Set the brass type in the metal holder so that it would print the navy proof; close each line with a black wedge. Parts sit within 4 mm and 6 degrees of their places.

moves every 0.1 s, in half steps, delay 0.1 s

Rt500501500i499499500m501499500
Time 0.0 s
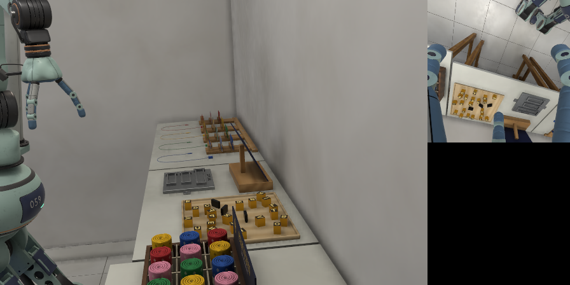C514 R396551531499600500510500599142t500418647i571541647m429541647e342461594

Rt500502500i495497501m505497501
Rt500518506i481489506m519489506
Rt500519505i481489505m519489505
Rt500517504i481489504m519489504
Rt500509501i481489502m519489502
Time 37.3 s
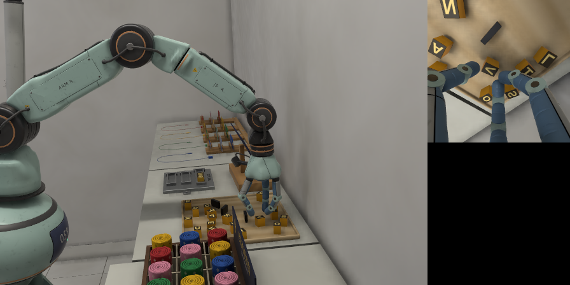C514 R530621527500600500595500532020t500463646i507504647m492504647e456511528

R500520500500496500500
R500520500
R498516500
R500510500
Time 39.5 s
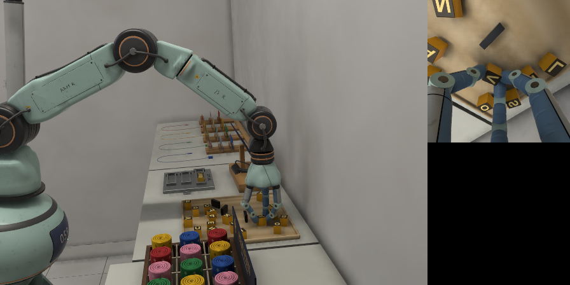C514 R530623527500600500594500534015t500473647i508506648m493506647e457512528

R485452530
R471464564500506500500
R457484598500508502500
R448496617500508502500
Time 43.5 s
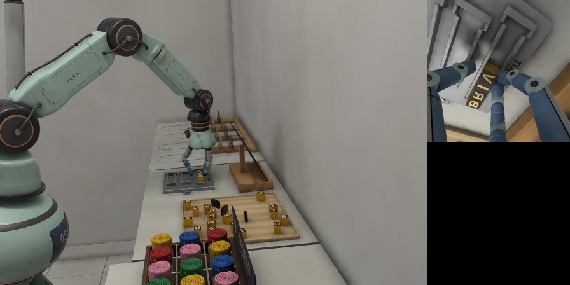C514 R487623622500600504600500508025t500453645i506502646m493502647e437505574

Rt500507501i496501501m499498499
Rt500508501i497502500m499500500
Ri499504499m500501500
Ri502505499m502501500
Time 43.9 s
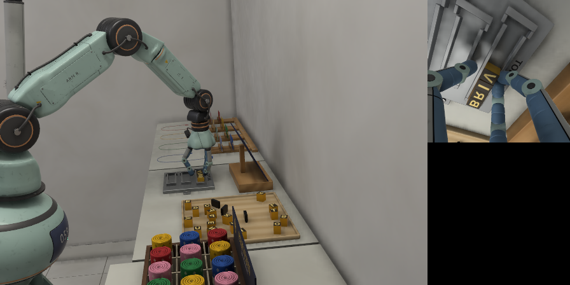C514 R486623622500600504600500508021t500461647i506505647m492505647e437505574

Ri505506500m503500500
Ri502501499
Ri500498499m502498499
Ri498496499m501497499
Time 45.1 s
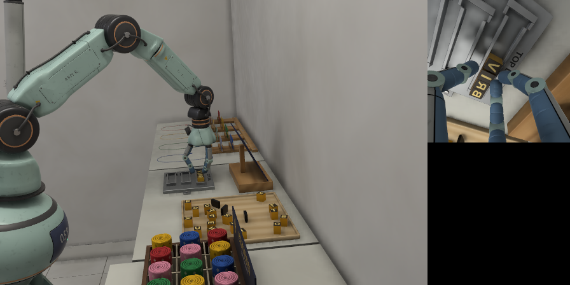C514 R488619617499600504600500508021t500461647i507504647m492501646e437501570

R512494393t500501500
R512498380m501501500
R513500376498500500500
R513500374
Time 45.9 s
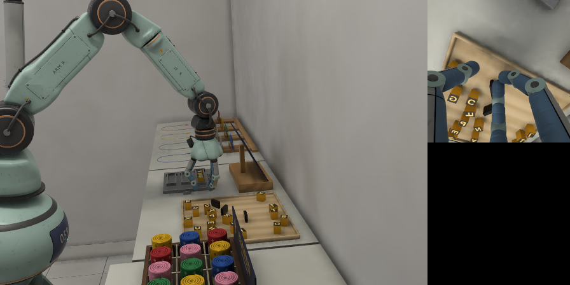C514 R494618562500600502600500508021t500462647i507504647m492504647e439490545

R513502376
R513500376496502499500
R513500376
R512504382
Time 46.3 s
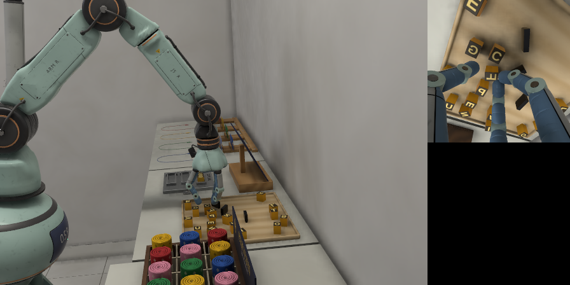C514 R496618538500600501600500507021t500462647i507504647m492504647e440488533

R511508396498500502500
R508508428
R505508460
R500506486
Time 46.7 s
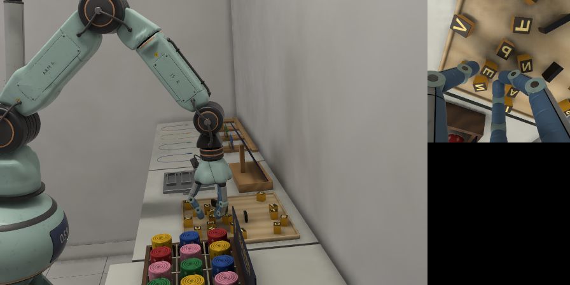C514 R498620522500600501600500507021t500462647i507504647m492504647e442490525

R501502496498500500500
R500500500
hold
hold
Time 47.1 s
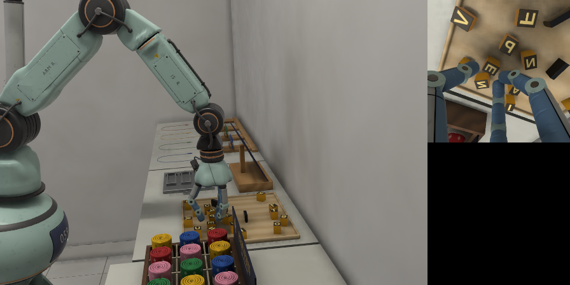C514 R498620521500600500600500507021t500462647i507504647m492504647e442490525

hold
R500508502500502500500
R500516502500506500500
R500520500
R500520500
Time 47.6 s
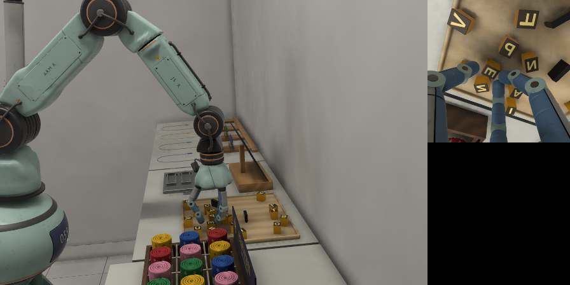C514 R498623522500600500600500504021t500462647i507504647m492504647e443492525

R500516500
R500510500
hold
hold
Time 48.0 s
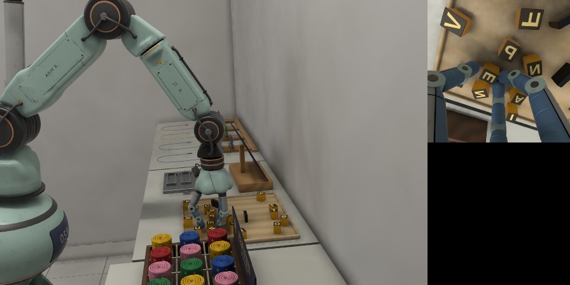C514 R498625522500600500600500504021t500462647i507504647m492504647e444493525

R500500500
hold
Rt500511500
Rt500512500
hold
Rt500508499
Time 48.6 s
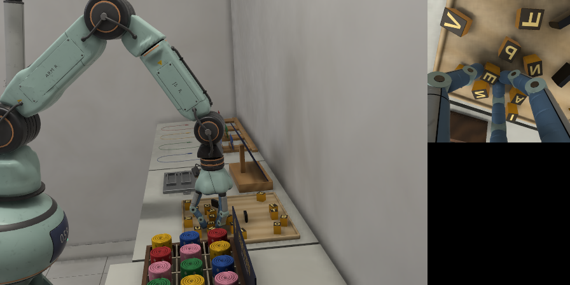C514 R498625522500600500600500504016t500470648i507505647m493505647e444493525

Rt500511497i499498499m501499499
Rt500513495i499497498m502498499
Rt500514494i499495497m502496498
Rt500514494i498493497m502493498
Rt500514494i497490497m502490498
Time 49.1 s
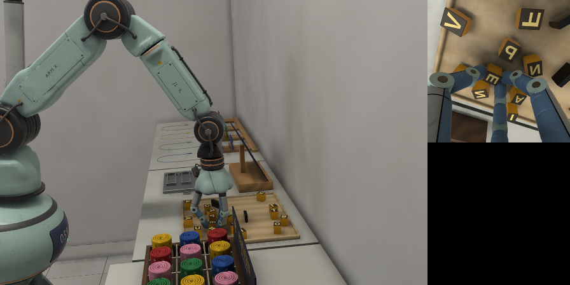C514 R498625522500600500600500504015t500474646i508507647m493507647e444493525

hold
hold
hold
R500490500
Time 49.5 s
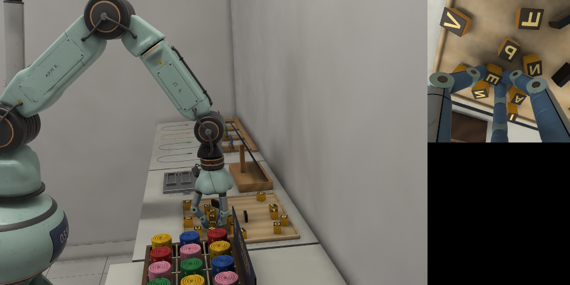C514 R498625522500600500600500504015t500474646i508506647m493507648e444493525

R500476502
R498460510500492500500
R496452522500480500500
R491466551500456500500
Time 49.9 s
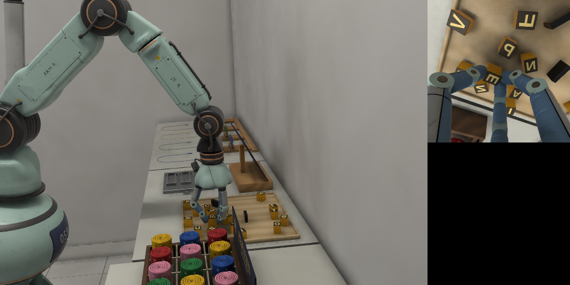C514 R498619523500600500600500509015t500474646i508506647m493507648e440489526

R487484579500432500500
R485496599500418500500
R484498605500410500500
R482500607500410500500
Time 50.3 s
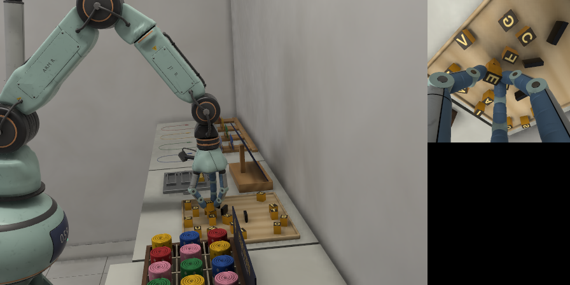C514 R495615540500600500583500556015t500474646i508506647m493507648e438487535

R482500608500408500500
R482500607500408500500
R482500607500408500500
R484500609502408500500
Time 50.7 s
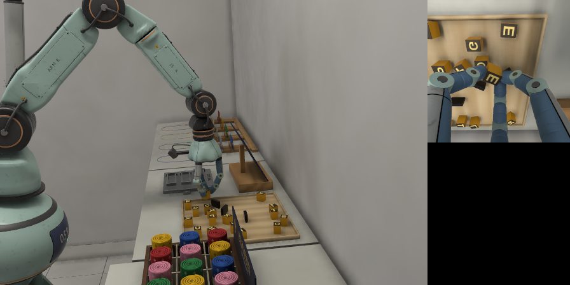C514 R491616564500600499527501596015t500474646i508506647m493507648e436487546

R484498609502408500500
R482500608500408500500
R482500605500410500500
R482500605502410500500
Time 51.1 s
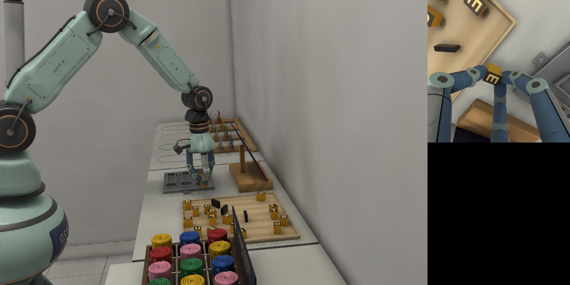C514 R487615587500600499460501592015t500474646i508506647m493507648e435491557

R484498607502408500500
R484500607500406500500
R484500607502408498500
R483500601502414498500
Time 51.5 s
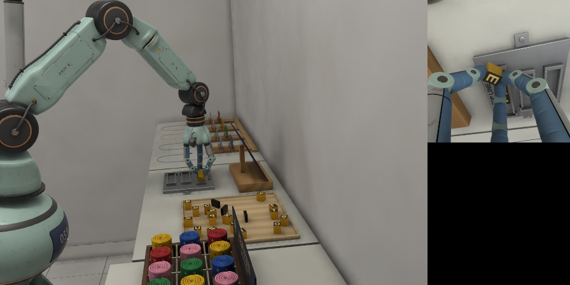C514 R483616610500600500410500544015t500474646i508506647m493507648e434496569

R485500587500424500500
R490502561500446500500
R496502536502470500500
R498500514502488500500
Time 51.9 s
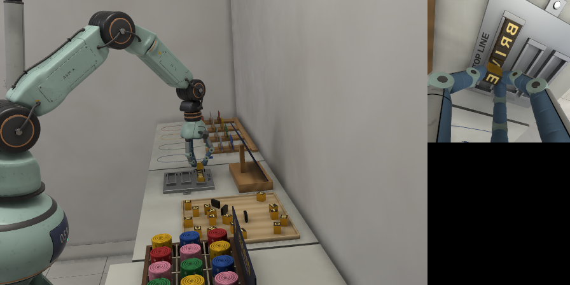C514 R481616627500600500400500497015t500474646i508506647m493507648e433501576

R500500502
hold
hold
R500508502502500500500
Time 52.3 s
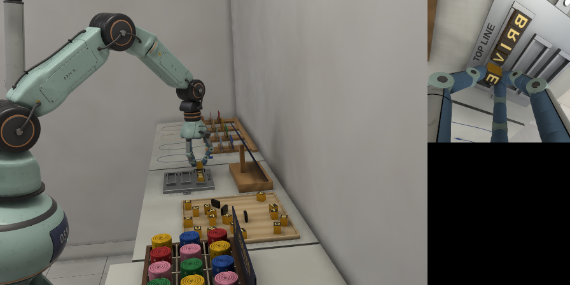C514 R481616628500600500400500494015t500474646i508506647m493507648e433501576

R498516502504500503500
R498522502
R500522500
R500518500
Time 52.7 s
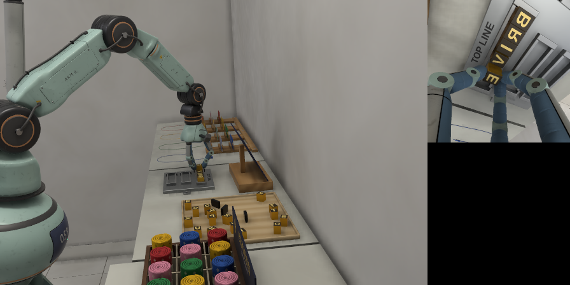C514 R480620628498600502400498494015t500474646i508506647m493507648e434504577

R500514500
R500512500
R500510498
R501506496
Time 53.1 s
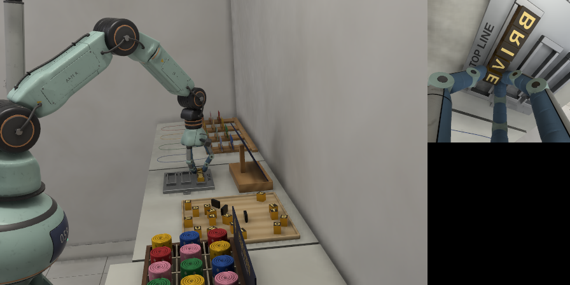C514 R480623628498600502400498494015t500474646i508506647m493507648e435505578

R499502492
Rt500500501i499496499m500496498
R500502498i498494498m500494497
Rt500501500i498492497m499492496
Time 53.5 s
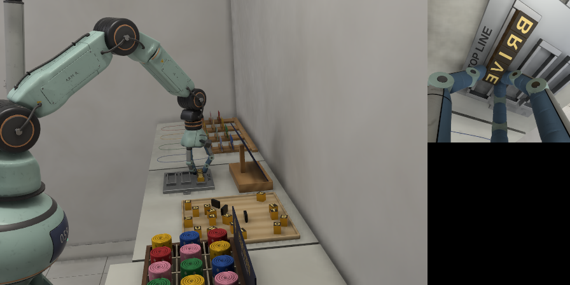C514 R480623627498600502400498494016t500471648i507505647m492505647e435505577

Rt500504498i497491497m500492496
Rt500490499m501492496
Rt500484498m502493498
Rt500483498i498495498m503494500
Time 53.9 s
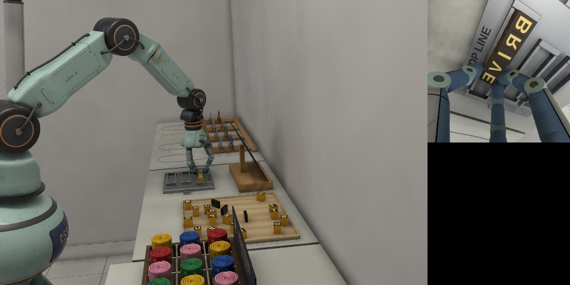C514 R480623627498600502400498494019t500462647i506501646m492501645e435505577

Rt500491500i499498499m505496501
Rt500501501i500500499m506499500
Rt500506502i500503500m505502501
Rm504503500
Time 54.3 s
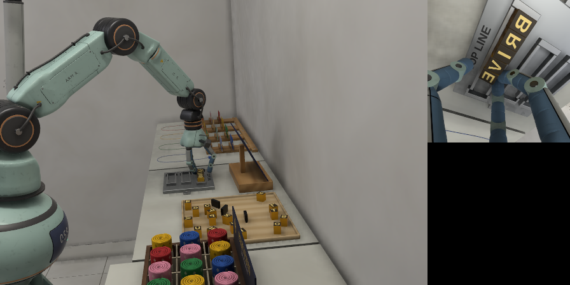C514 R480623627498600502400498494023t500457648i508504647m495504648e435505577

Ri499501500m502503499
Rm498503499
Rt500502499m499500498
Rt500503499m499499499
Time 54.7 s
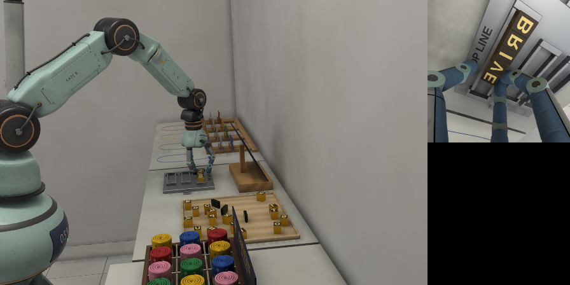C514 R480623627498600502400498494024t500459648i508505647m494506647e435505577

Ri498498499
Ri498497499m500498500
Ri497496499
R498500500i497495499
R496498499m501498499
R496488499m501499499
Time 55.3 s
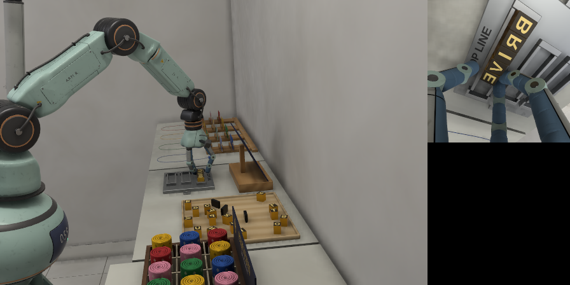C514 R480623627498600502400498494021t500461647i507503647m492504647e434504577

R499478494500504500500i500500499
R503474468500520500500i500502500m501500500
R511478437500540500500t500501500i501502500
R516488403500560500500
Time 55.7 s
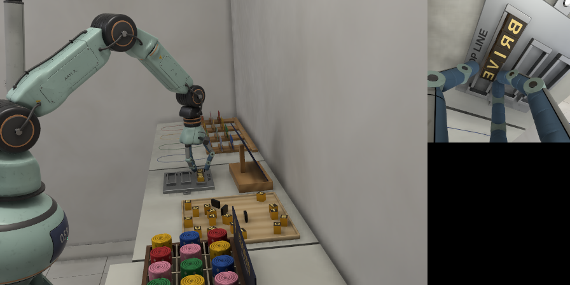C514 R481618620499600502400499510021t500462647i507503647m492504647e434499572

R519496377500576502500
R520500368498582502500
R523500366498586502500
R522500368498584500500
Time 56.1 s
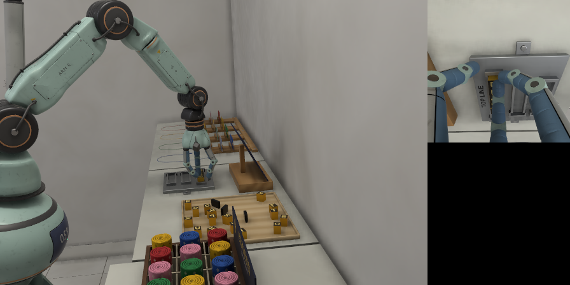C514 R484618596500600502419498558020t500462647i508503647m493504647e435491558

R520500369498584500500
R520500368498584502500
R523500366498584502500
R522500368498584502500
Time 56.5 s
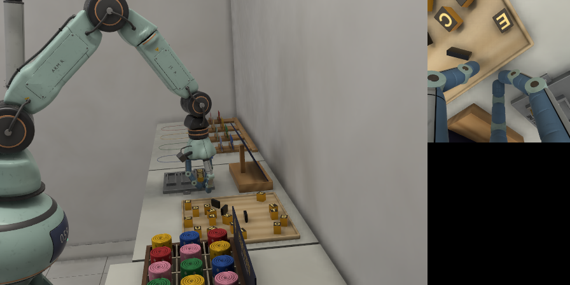C514 R489618567500600502469498595020t500462647i508503647m493504647e437488544

R523500366498586502500
R522500368498584500500
R520502368498584500500
R520504371498580502500
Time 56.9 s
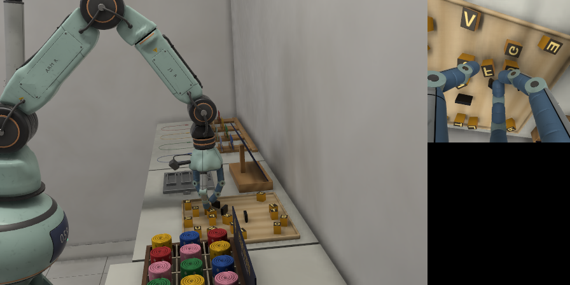C514 R494618538501600501532499595020t500462647i508503647m493504647e439487531

R520506384500574502500
R516508417500554500500
R508510455498528500500
R503506482498512500500
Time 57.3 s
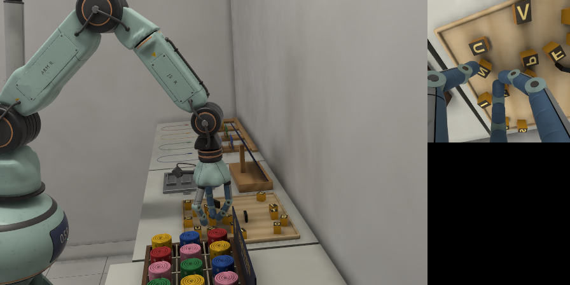C514 R497619517500600501571499570020t500462647i508503647m493504647e441490522

hold
hold
hold
hold
R500506500
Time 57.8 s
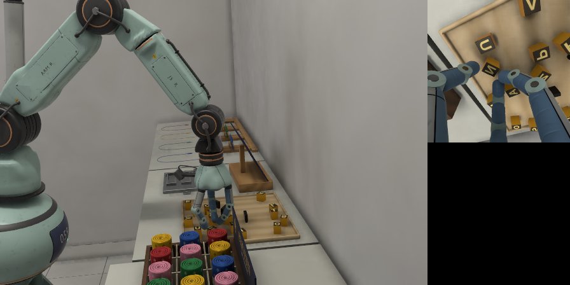C514 R498620516500600500574500568020t500462647i508503647m493504647e442490522

R500514500
R500520500
R500522500
R500516500
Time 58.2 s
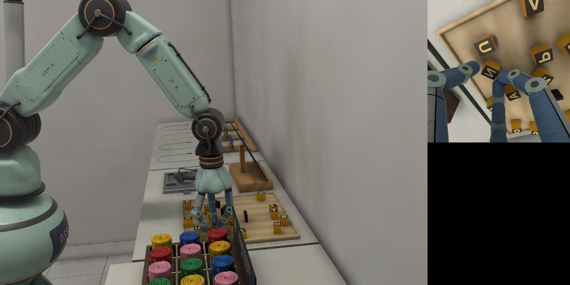C514 R498623516500600500574500568020t500462647i508504647m493504647e444492522

R500510500
hold
hold
hold
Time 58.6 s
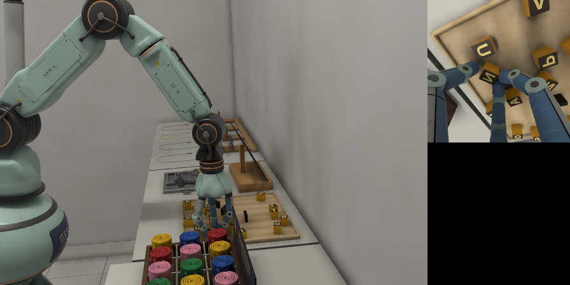C514 R497625516500600500574500568020t500462647i508504647m493504647e444493522

Rt500511500
hold
hold
Rt500509498
Rt500512496i498499499m501498498
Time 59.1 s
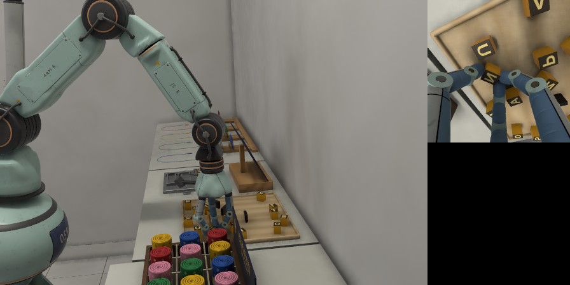C514 R497625516500600500574500568016t500470648i508505647m493505647e444493522

Rt500514495i498498499m501497498
Rt500515494i497496498m502495497
Rt500514494i498493498m503492497
Ri498490497m504489496
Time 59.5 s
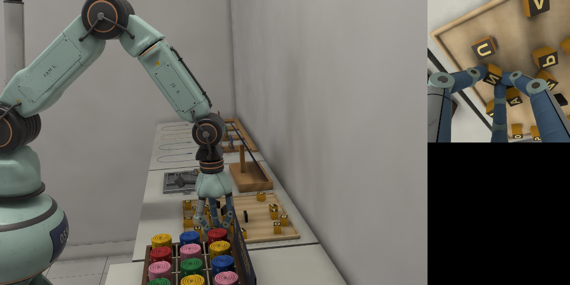C514 R498625516500600500574500568015t500474646i507507647m492507647e444493522

hold
hold
R500488500
R500474502
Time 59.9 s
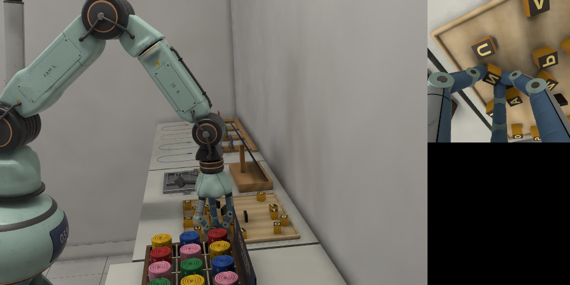C514 R498624516500600500574500568015t500473646i507506647m492506647e444493522

R498460514500502500500
R495452532500504502500
R493464568500510502500
R491484604500516500500
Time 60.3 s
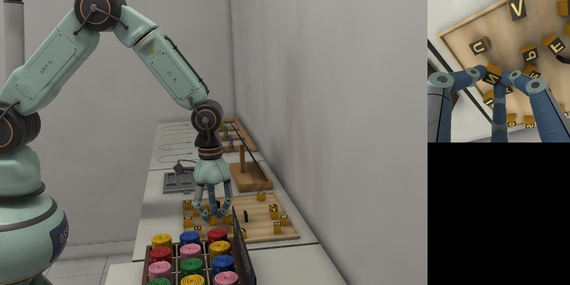C514 R497616523500600500576500565015t500473646i507506647m492506647e439487526

R487498624500520500500
R486500630502522500500
R486500631502522500500
R486500631502520500500
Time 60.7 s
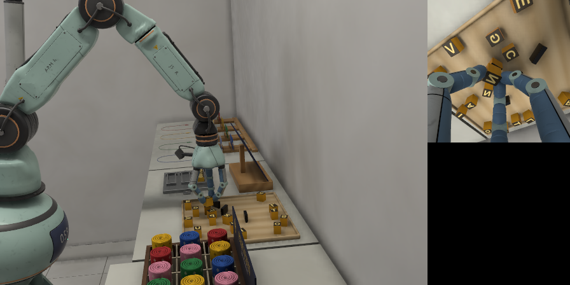C514 R494615550500600500585500552015t500473646i507506647m492506647e437487538

R486500633502520500500
R486500631502522500500
R487500628502520500500
R486498631502520500500
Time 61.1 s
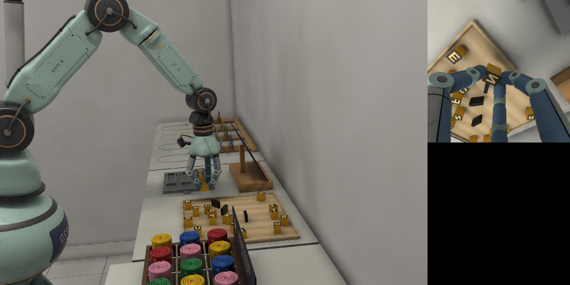C514 R491615579500600500592500539015t500473646i507506647m492506647e436490552

R486500630502520500500
R486500631502522500500
R486500630502522500500
R487500628502520500500
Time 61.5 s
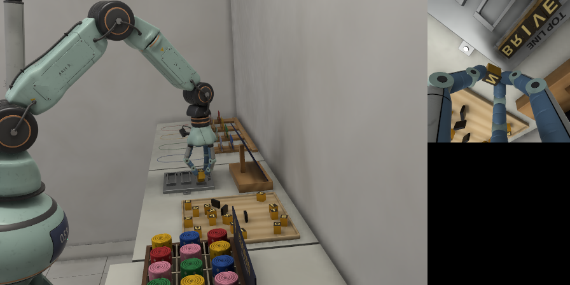C514 R488615607500600500597500523015t500473646i507506647m492506647e435496566

R487500624502520500500
R489500612502518500500
R493502578502512500500
R495504542502506500500
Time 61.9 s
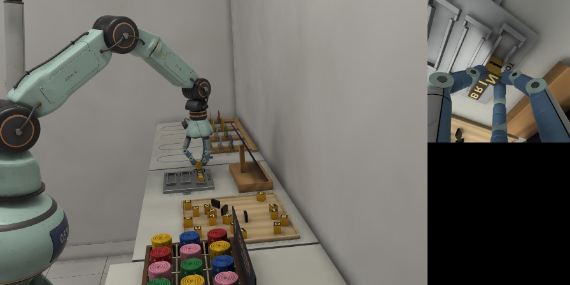C514 R485616630500600500599500511015t500473646i507506647m492506647e434505578

R497502518
hold
hold
hold
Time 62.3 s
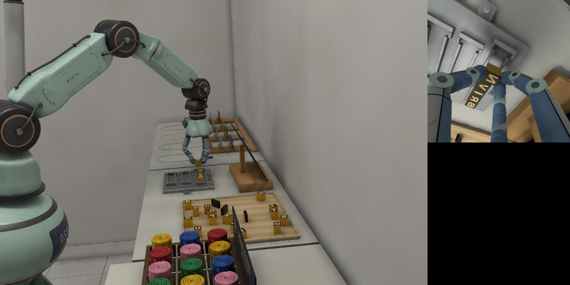C514 R485616633500600501600500510015t500473646i507506647m492506647e434506579

R505510497502502500500
R505520497502504500500
R503524496502504500500
R500520498
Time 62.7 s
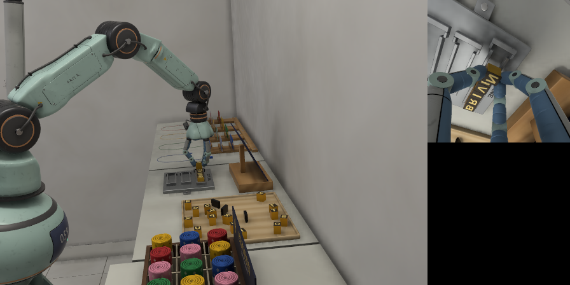C514 R486620632500600502600500508015t500473646i507506647m492506647e435508579

R500518500
R500516500
R500512500
R500508500
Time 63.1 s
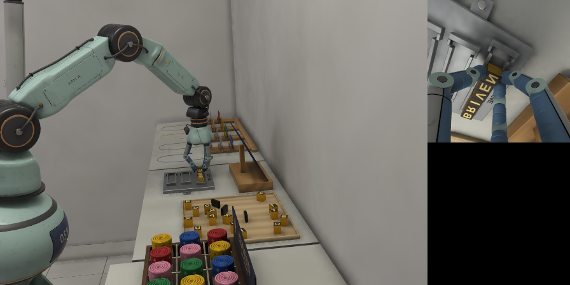C514 R486623632500600502600500508015t500473647i507506647m492506647e436510580

R501506496
R501504494
R499502496t500501500i500497499m500497500
Ri499496499m500496500
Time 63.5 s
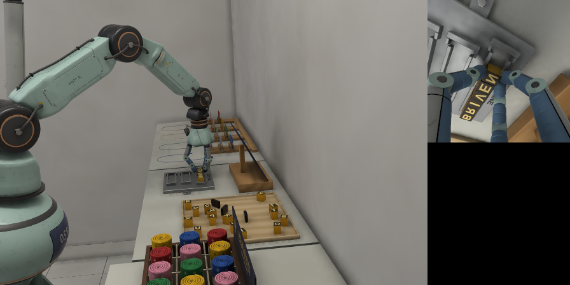C514 R486623632500600502600500508015t500472647i507506647m493506647e436510579

Rt500502500i499494498m500494499
Rt500505499i498493498m500493499
Rt500493500i497493497m500492499
Rt500485498i497493496m500492498
